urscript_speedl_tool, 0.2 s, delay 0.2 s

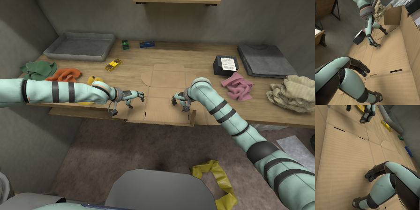R 107 554 368, 9 99 -11, -63 14 76, 52, tips 13 7 104, 18 71 105, 3 72 105. L -110 522 368, 15 98 10, -82 18 -54, 52, tips 13 -8 105, 18 -72 105, 4 -72 105. Base. Head 6 49. Camera 1373, -1 82 57, 100 1 0

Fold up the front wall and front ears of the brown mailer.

speedl(in_tool([0.000, 0.000, 0.000, 0.00, 0.00, 0.00]), a=5) # right
rq_move(75) # right
set_thumb([0.000, 0.000, 0.000]) # right
set_index([0.000, 0.000, 0.000]) # right
set_middle([0.000, 0.000, 0.000]) # right
speedl(in_tool([0.041, 0.195, -0.041, 0.35, 0.02, -0.01]), a=5) # left
rq_move(90) # left
set_thumb([0.000, 0.000, 0.000]) # left
set_index([0.000, 0.000, 0.000]) # left
set_middle([0.000, 0.000, 0.000]) # left
set_base([0.000, 0.000, 0.00])
set_head([0.00, 0.00])
